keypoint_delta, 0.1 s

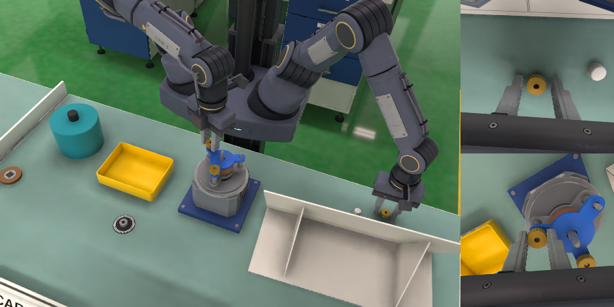R -15 737 696, -1 100 0, 71 1 -70, 24. L 449 901 621, 0 100 -1, -94 0 35, 36. Base. Camera 916, 3 74 67, 100 -4 0

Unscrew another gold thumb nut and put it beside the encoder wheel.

R501498500514500475491499526 L500500500 B500500500
